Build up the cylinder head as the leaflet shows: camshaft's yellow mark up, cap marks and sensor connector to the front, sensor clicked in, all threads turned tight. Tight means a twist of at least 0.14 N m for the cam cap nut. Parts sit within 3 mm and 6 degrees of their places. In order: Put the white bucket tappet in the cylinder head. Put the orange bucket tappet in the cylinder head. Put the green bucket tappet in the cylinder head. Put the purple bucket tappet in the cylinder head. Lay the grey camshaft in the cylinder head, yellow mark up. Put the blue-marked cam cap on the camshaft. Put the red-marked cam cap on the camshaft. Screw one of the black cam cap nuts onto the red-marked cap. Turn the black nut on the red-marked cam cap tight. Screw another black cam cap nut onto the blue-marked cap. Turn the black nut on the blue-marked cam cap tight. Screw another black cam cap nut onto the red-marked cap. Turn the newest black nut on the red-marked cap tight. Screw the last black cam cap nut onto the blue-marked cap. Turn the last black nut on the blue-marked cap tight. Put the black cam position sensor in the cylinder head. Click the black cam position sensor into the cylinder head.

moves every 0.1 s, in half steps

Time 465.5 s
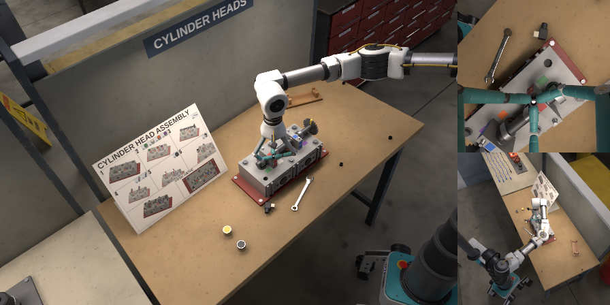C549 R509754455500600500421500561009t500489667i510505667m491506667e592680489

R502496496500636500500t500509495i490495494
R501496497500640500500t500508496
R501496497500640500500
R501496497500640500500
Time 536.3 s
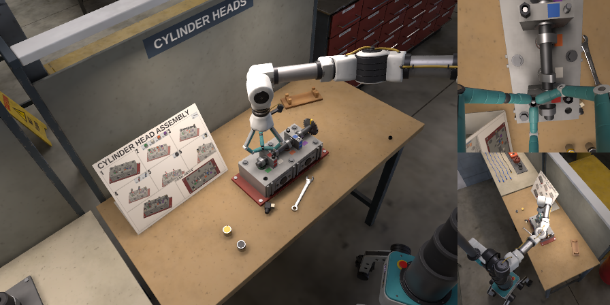C549 R500754466500600499498499400008t500490667i509505666m490505666e589679482

R502498496501644502500
R502498496500644500500e500512496
R502498496500636500500
R502498496500596500500
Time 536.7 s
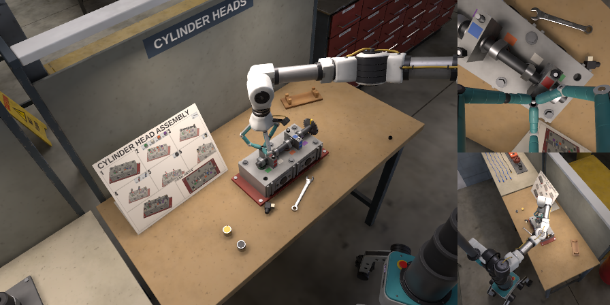C549 R500754465500600499425499434008t500490667i509505666m490506666e589681482

hold
hold
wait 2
R502496496t500505497i492496496m507496496
R502494496500494500500t500502499i497499499m503499499
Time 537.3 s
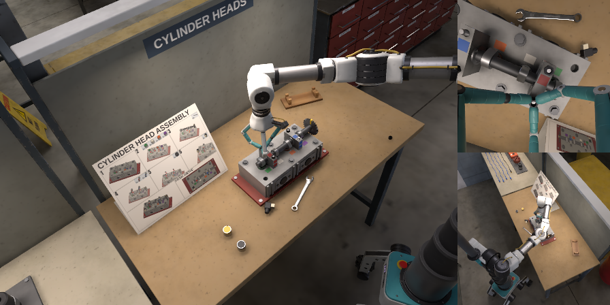C549 R500754465500600500417499444008t500490667i509505666m490506666e589681482

R502494496500480500500t500499500i501500500m500500501
R502494496500458500500t500498500i501500500m499501500
R502496496502424499500t500498500i502501500
R502496499503392501500t500498500i502501500m499501499
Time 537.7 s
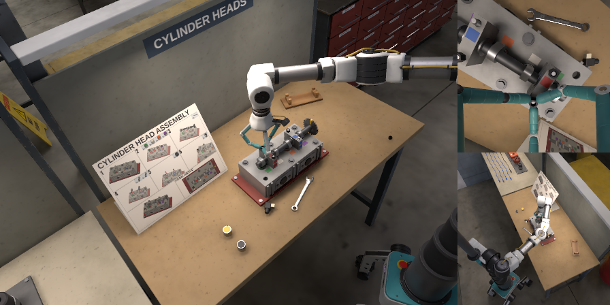C549 R501754465500600499432500427013t500488667i510506667m488507667e589681482

R501496497500372500500t500496500i504502500m497502500
R501496497500364500500t500496500i504502500m496503500
R503498498500360500500m498501500
R502498496500360500500
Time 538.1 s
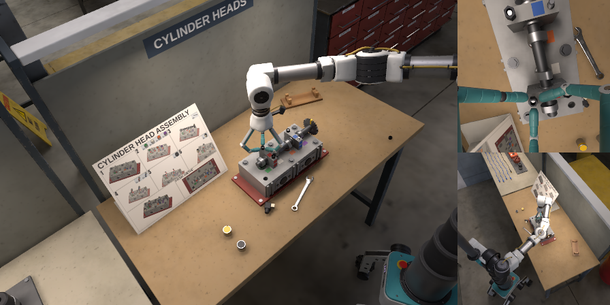C549 R500753465500600500504500400022t500483667i514508667m484509667e589679482

R503498498500360500500
R502498499500360500500
R501498497500360500500
R501496497500360500500
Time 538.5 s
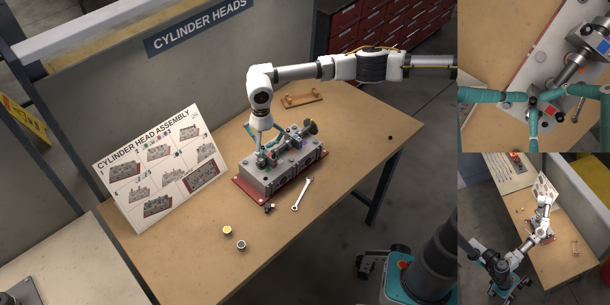C549 R501754465501600500578499437022t500483667i515508667m485509667e588678482

R502496496500360500500
R502496496500360500500
R503498498500360500500
R502498499500362500500
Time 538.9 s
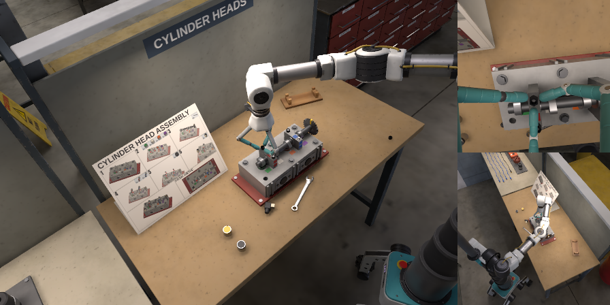C549 R500753465501600500599499517022t500483667i515508667m485509667e588677482

R503498498500362500500
R502498496498360501500
R502498496498360501500
R501498497500360500500
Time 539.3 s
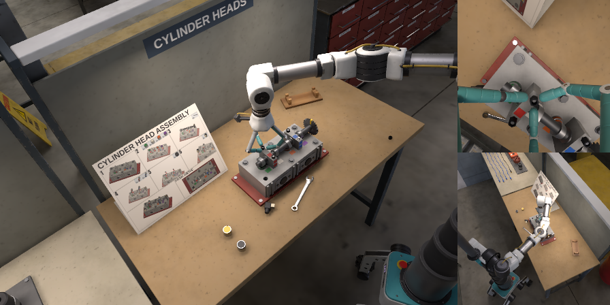C549 R501754465500600500553500585022t500483667i515508667m485509667e588676483

R501496497500360500500
R501496497500360500500e499504494
R503496498500360500500
R503498498500360500500
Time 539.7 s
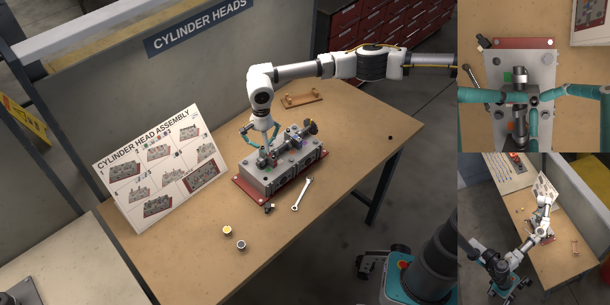C549 R500753465500600500472500596022t500483667i515508667m485509667e589676483

R502498496500360500500
R502498496500368500500
R502498496500408500500
R501498497500452500500
